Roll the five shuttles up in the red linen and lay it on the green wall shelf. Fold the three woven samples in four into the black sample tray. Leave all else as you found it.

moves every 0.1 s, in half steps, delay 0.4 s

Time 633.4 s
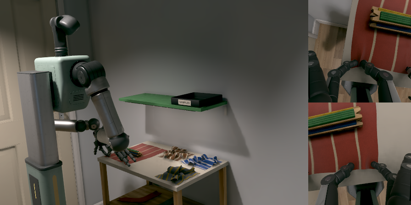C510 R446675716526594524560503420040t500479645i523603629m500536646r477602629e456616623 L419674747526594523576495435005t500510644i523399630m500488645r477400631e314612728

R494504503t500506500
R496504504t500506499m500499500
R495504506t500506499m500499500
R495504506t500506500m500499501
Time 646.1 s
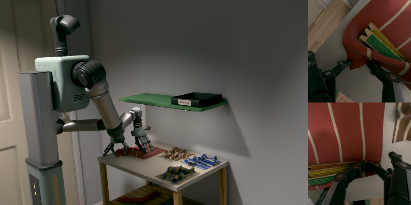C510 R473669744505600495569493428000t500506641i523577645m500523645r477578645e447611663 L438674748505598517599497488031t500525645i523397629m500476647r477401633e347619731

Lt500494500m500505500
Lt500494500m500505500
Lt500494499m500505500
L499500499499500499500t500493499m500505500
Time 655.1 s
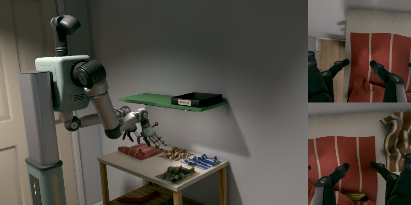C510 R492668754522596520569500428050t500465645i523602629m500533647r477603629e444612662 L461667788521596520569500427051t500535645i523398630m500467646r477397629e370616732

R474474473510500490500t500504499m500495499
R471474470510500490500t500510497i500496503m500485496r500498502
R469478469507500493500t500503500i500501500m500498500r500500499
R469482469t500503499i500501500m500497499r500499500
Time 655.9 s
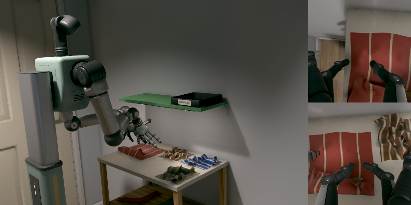C510 R482658745531590530569500427021t500479644i523602629m500517645r477600631e448617644 L461667788521596520569500427051t500535645i523398630m500467646r477397629e371616732

R462500465497500503500i500504496
R463504463495500506500i500504497
R466506466495500506500
R469510471495500506500
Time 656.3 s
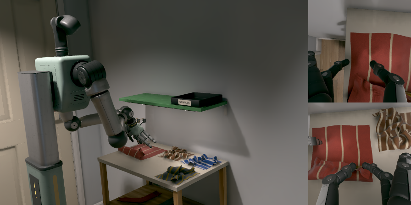C510 R475656737532590530569500427013t500482644i523597634m500513645r477601631e454616637 L461667788521596520569500427051t500535645i523398630m500467646r477397629e371616732

R478518480495500506500i500504496r500502498
R485524486493500504500
R491522495494500503500i500504497
R496516499497500503500i500503498
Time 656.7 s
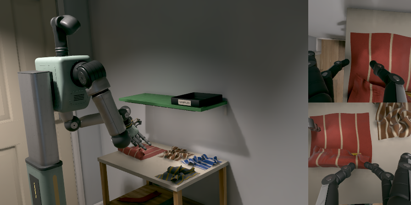C510 R467658730528592527569500427021t500480645i523599632m500519646r477601631e457616632 L461667788521596520569500427051t500535645i523398630m500467646r477397629e371616732

R501508501i500503497
R506502505
R512500511500500500500i500502498
R515500514499500501500
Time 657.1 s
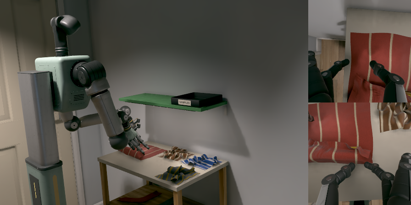C510 R465663729525594524569500427022t500480645i523601630m500519646r477601631e453617632 L461667788521596520569500427051t500535645i523398630m500467646r477397629e371616732

R516498515
R516498515499500501500
R518500516496500502500
R519500518494500503500
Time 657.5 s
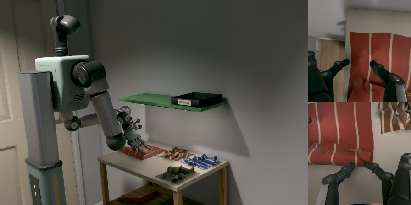C510 R468664731524594523569500428022t500480645i523600631m500519646r477601631e449618634 L461667788521596520569500427051t500535645i523398630m500467646r477397629e371616732

R519498518494502503500
R518498516496502502500
R518500516496500502500
R516504515496500502500
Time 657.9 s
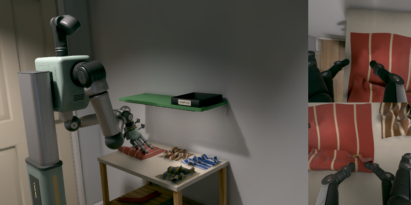C510 R472664735523595520569499428022t500480645i523601631m500519646r477601631e448618640 L461667788521596520569500427051t500535645i523398630m500467646r477397629e371616732

R515510514
R516512515497500500500
R516514515
R515514514499500501500
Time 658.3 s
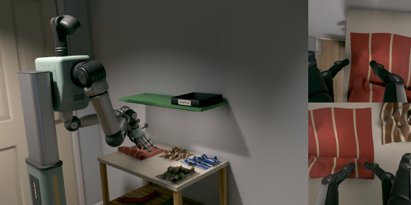C510 R476665738521596516568498427022t500480645i523601631m500519646r477601631e447617646 L461667788521596520569500427051t500535645i523398630m500467646r477397629e371616732

R513514512
R513514512
R515510514
R515506514
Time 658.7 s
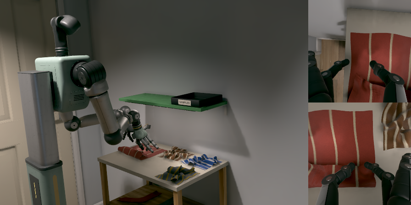C510 R480669742520597515568497427022t500480645i523601631m500519646r477601631e444616651 L461667788521596520569500427051t500535645i523398630m500467646r477397629e371616732

R516500515501500499500
R516496515
R518494516501500499500
R518494516503500497500
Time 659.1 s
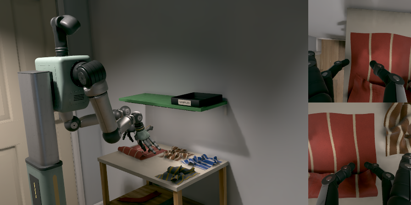C510 R483671745520597514568497427022t500480645i523601631m500519646r477601631e443615656 L461667788521596520569500427051t500535645i523398630m500467646r477397629e370616732

R518492516
R517492514503500497500
R517488514504500498500
R515486514
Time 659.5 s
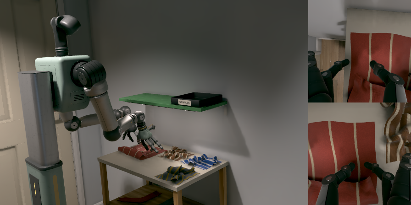C510 R487671749521597515568497427022t500480645i523601631m500519646r477601631e443613660 L461667788521596520569500427051t500535645i523398630m500467646r477397629e370616732

R513486512503500500500
R512488508504500498500
R509492505
R504494504
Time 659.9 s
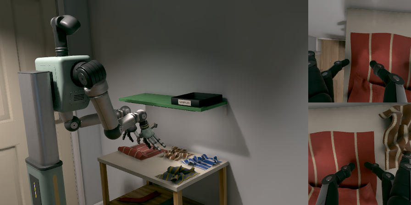C510 R491669753522596517568497427022t500480645i523601631m500519646r477601631e444611663 L461667788521596520569500427051t500535645i523398630m500467646r477397629e370616732

R501494501
hold
hold
hold
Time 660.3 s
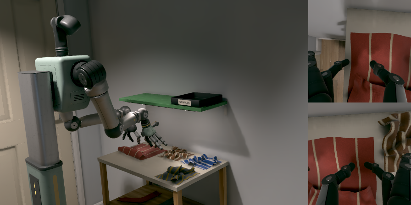C510 R493667755522596519568498427022t500480645i523601631m500519646r477601631e444611664 L461667788521596520569500427051t500535645i523398630m500467646r477397629e370616732

R503500500t500496500m500504500e506498500 L504498501
R509500505t500493500m500507500e509496505 L510500504
R516502509501500501500t500490500m500510500e509492514 L517500508499500499500
R520502513t500488500m500511500e509488519 L523502513
R523502513500498503500t500491500e509486522 L525504515497500500500
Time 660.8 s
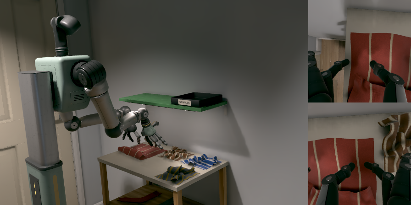C510 R493667755522596519568498427022t500479645i523601631m500519646r477601631e445611664 L461667788521596520569500427051t500535645i523398630m500467646r477397629e371616732

R523504513500498503500e511486524 L523504516
R522502515502500504500e512484522 L523502513
R520502513e514482524 L523502513499502501500
R522502515501500501500e515482525 L525502515497502500500
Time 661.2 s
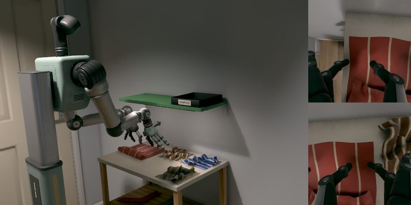C510 R497668757522596519568499427043t500469645i523601631m500530647r477601631e447609667 L466667791521596519569499427051t500535645i523398630m500467646r477397629e376614734

R520502513500498503500e514480526 L522502515
R519500512 L519502512
R515500511501500501500 L516500509500500500500
R512500505 L512500505
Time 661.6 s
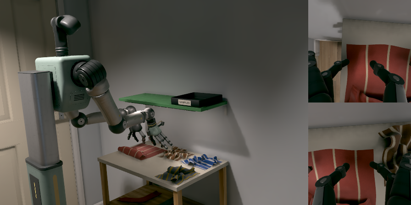C510 R502669761519596520569501427050t500466645i523601631m500533647r477601631e450605672 L471669794520596517568499427051t500535645i523398630m500467646r477397629e383610737

R506498503 L507500504
R503498500
L500496500
hold
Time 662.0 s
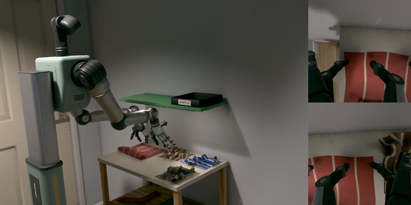C510 R506670764517596520569502428050t500465645i523601631m500533647r477601631e452602676 L475669797521596516568498427051t500535645i523398630m500467646r477397629e387607739

hold
R497502497 L500500500
R497504497 L499504501
R497506497 L500506503
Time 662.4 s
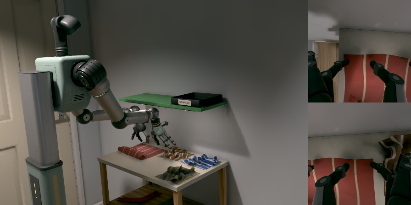C510 R507670765517596520569502428050t500465645i523601631m500533647r477601631e452602676 L476670798521596516568498427051t500535645i523398630m500467646r477397629e388607739

R497508497 L500508503
R496510499 L499508501
R496510499 L497510500
R499508499 L500508500
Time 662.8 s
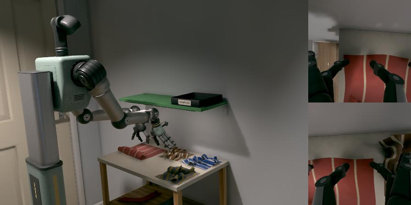C510 R506671764518596520569502428050t500465645i523601631m500533647r477601631e452602676 L476671798521596516568498427051t500535645i523398630m500467646r477397629e388607740

R500508497 L499506499
R500506497 L499504499
L499502499
R499498499 L499500499
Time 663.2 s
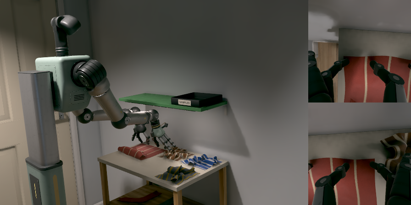C510 R506674765518596520569502428050t500465645i523601631m500533647r477601631e451602677 L476673799521596516568498427051t500535645i523398630m500467646r477397629e389606740

hold
hold
hold
hold
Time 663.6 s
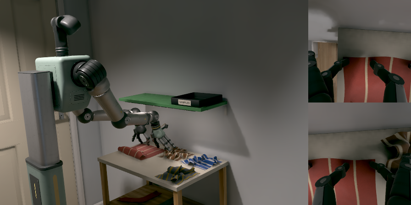C510 R506675764518596520569502428050t500465645i523601631m500533647r477601631e452601677 L476674799521596516568498427050t500535645i523398630m500467646r477397629e389606740

Lm500500501
R497496497
hold
R499498499
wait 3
R499500499
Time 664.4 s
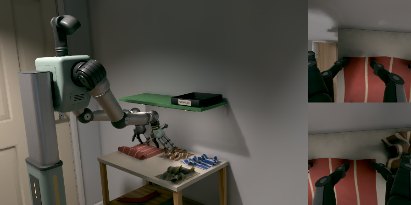C510 R506675765518596520569502428050t500465645i523601631m500533647r477601631e451601677 L476674799521596517568498427050t500535645i523398630m500467647r477397629e389606740

L499502499
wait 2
R499500499t500504500i500502498m500497500r500502498 L500502497t500497500m500504500
Rt500505500m500495500 Lt500495500m500505500
R497500500t500505500 L501502496
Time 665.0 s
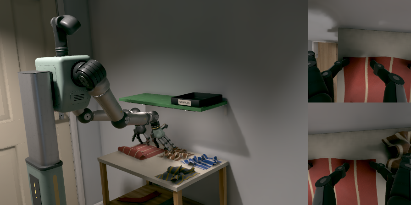C510 R506675765518596520569502428050t500465645i523601631m500533647r477601631e451601677 L476674799521596517568498427050t500535645i523398630m500467647r477397629e389606740

Rt500505500i500502498m500495500r500502498 Lt500495500m500505500
R497498500t500505500m500495500 L503502494t500495500m500505500
Rt500505500m500495500 Lt500495500m500505500
R497498500t500505500m500495500 L501502493t500495500m500505500
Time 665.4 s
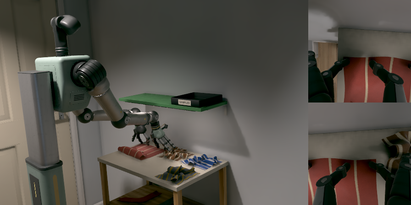C510 R506676765518596520569502428043t500469645i523601631m500529647r477601631e451601677 L476674799520596517568498427046t500531645i523398630m500468647r477397629e389606740

Rt500505500m500495500 L501502493t500495500m500505500
R497498500501500501500t500505500m500495500 Lt500495500m500505500
Rt500505500m500495500 L503502494499500499500t500495500m500505500
R496498499t500505500m500495500e510498498 Lt500495500m500505500
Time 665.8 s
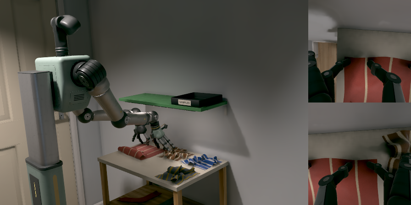C510 R505676765518596520569502428032t500474645i523600631m500524647r477600631e451601678 L477674799520596517568498427038t500526645i523398630m500471647r477397629e389606740

Rt500505500m500495500e511498497 Lt500495500m500505500
R499498499t500505500m500495500 L503502494499502499500t500495500m500505500
R497498500501498501500t500505500m500495500 Lt500495500m500505500
Rt500505500m500495500 L500502494496500499500t500495500m500505500
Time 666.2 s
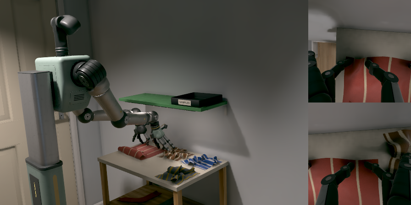C510 R505676766517596520569503428020t500480645i523600631m500518647r477600631e452601677 L477674798521596517568498427029t500521645i523398630m500474647r477397629e390606740

Rt500505500m500495500 L500502494t500495500m500505500
R497498500t500505500m500495500 L501502493499500499500t500495500m500505500
R497498500501500501500t500505500m500495500 Lt500495500m500505500
Rt500505500m500495500 L503502494t500495500m500504500
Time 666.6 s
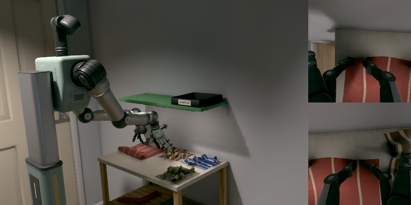C510 R504676766516596521570504428009t500485645i523600631m500512647r477600631e452601677 L478674798521596515568497427020t500515645i523398630m500478646r477397629e390605740

Rt500505500 Lt500495500m500504500
Rt500505498i500502498m500492496r500502498 Lt500495500m500504500
Rt500513494i500499501m500480490r500499501 Lt500495500m500504500
Rt500519489i500496503m500471482r500496503 Lt500495500m500504500
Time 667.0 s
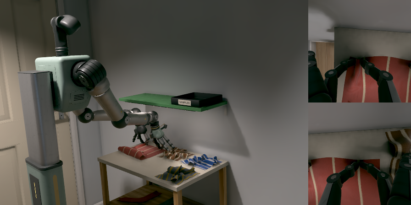C510 R504676766516596522570505428000t500490645i523600631m500507647r477600631e452601677 L478674798522596515568496427010t500510645i523398630m500483646r477397629e390606739

Rt500520489i500494505m500469481r500494505 Lt500495500m500504500
Rt500520489i500493505m500470481r500493505 Lm500504501
Ri500494505r500493505 Lm500505500
Ri500494504r500494504 Lm500506499
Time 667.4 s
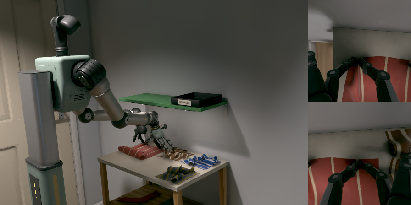C510 R504676766516596522570505428000t500493645i523598633m500505646r477598633e452601677 L478674797522596515568496427002t500506645i523398630m500486646r477397629e390605739

Ri500494504r500494504 Lt500496498m500505498
Rt500517491i500496502m500473483 Lt500487494i500503503m500517493r500503503
R499494499t500503496i500504497m500490492r500503498 Lt500480489i500506505m500527485r500506505
R500492497t500483500i500510493m500515499r500509493 Lt500476486m500533481
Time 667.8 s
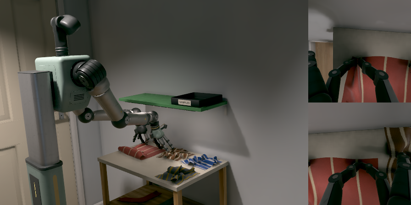C510 R504676766516596522570505428000t500493644i523591639m500504646r477590639e452601677 L478674797522596515568496427000t500505646i523398630m500487648r477397629e390605739

R500490497t500473501i500512491m500528501r500513490 Lt500477486i500506505r500506505
R500490497i500510492m500527502 Li500506505r500506505
R500492497i500507494r500507494 Li500507505r500507505
R501496496497500500500 Lr500507505
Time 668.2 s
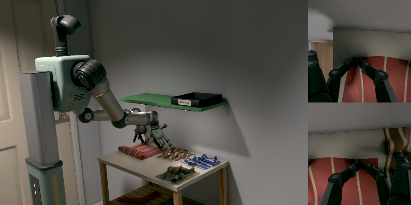C510 R504675766516596522570505429000t500490644i523592638m500506644r477591638e452601677 L478674797522596515568496427000t500504646i523403634m500488647r477402633e390605739

R504498496496500502500
R505498494494500503500 Li500504502r500505503
R504498496 Li500505503r500503502
R504498496497502503500 Li500505503
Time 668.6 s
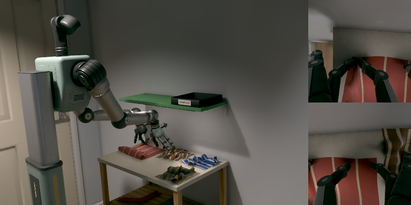C510 R504674766516597521570504429047t500467645i523602630m500532646r477602630e452601677 L478674797522596515568496427000t500504646i523410639m500488647r477410639e390605739

R503500494494502503500 Li500505503r500502501
Lr500501500
R500502497499500501500 Li500502501
R500504497499500501500 Lr500502501
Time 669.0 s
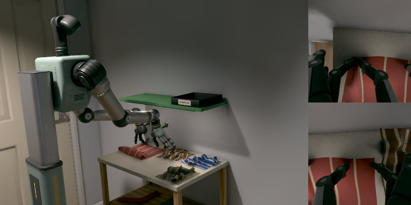C510 R506674765514597518569504428049t500466645i523603629m500533646r477602629e454600678 L478674797522596515568496427000t500504646i523415642m500488647r477413641e390605739

R500504500 Lr500504502
R499506499 Li500501500
R499504499
R499502499 Li500501500r500503501
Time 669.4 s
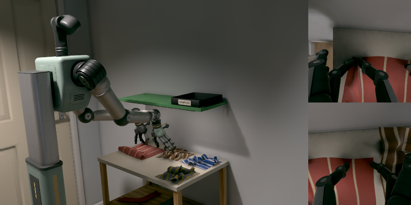C510 R506674765512598516569503428049t500466645i523603629m500533646r477602629e455598680 L478674797522596515568496427000t500504646i523418644m500488647r477415642e390605739

R499500499 Li500502501
Li500503501r500503501
hold
hold
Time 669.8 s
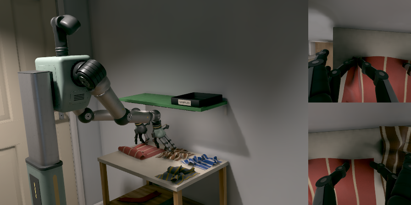C510 R506676765512598515569503428049t500466645i523603629m500533646r477602629e455598680 L478674797522596515568496427000t500504646i523419644m500488647r477419644e390605739

hold
R500500497
hold
R499500499
hold
Rm500501501
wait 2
R499502499
hold
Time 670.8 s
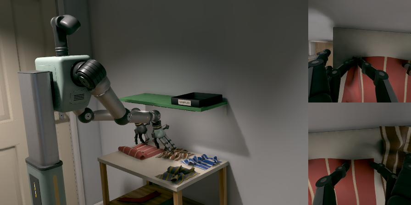C510 R506676765513598515569502428049t500466645i523603629m500533647r477602629e455598680 L478674797522596515568496427000t500504646i523423645m500488647r477422645e390605739

hold
Rt500504499m500497500
R497502500t500506500m500495500
hold
R496500502t500505500m500495500
Rt500505500m500495500
R496500502t500505500m500495500
Rt500505500m500495500
R497500500t500505500m500495500
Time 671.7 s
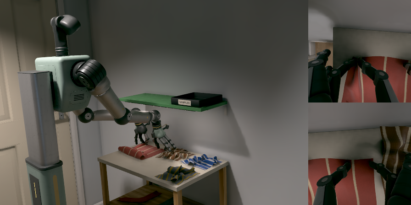C510 R506676765513598515569502428043t500471645i523603629m500531646r477602629e455597681 L478674797522596515568496427000t500504646i523423645m500488647r477422645e390605739

R497500500t500505500m500495500
R494500500501500501500t500505500m500495500
Rt500505500m500496500
R497500500t500505500m500496500
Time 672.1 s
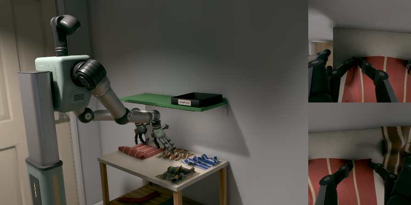C510 R505676765513598515569502428033t500476645i523603629m500526646r477602629e455597681 L478674797522596515568496427000t500504646i523423645m500488647r477422645e390605739

R497500500t500505500m500496500
R497500500501500501500t500505500m500496501
R497500500t500505500m500496501
R497500500t500505500m500496500
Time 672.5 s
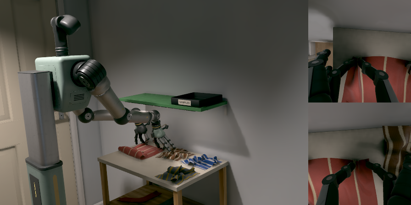C510 R505676766512598516569503428023t500481645i523603629m500522646r477602629e454597681 L478674797522596515568496427000t500504646i523423645m500488647r477422645e390605739

R496502502t500505500m500495500
R497500500501498501500t500505500m500495500
Rt500505500m500495500
R499500499t500505500m500495500
